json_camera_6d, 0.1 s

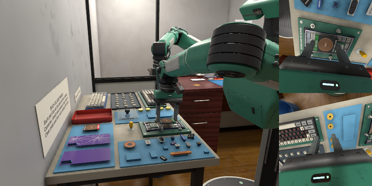R 107 -22 1026, 1 96 27, 15 26 -95, 36. L 116 107 814, -1 97 23, -99 3 -15, 64. Base. Camera 377, -1 -96 -27
{"right": {"position": [0.107, -0.022, 1.026], "rotation": [0.988, -0.054, 0.142, 0.152, 0.264, -0.952], "gripper": 0.036}, "left": {"position": [0.116, 0.107, 0.814], "rotation": [0.156, 0.233, -0.960, -0.988, 0.029, -0.154], "gripper": 0.064}, "base": [0.000, 0.000, 0.000]}

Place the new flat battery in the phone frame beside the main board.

{"right": {"position": [0.107, -0.022, 1.026], "rotation": [0.988, -0.054, 0.142, 0.152, 0.265, -0.952], "gripper": 0.036}, "left": {"position": [0.116, 0.121, 0.817], "rotation": [0.156, 0.235, -0.960, -0.988, 0.030, -0.153], "gripper": 0.062}, "base": [0.000, 0.000, 0.000]}
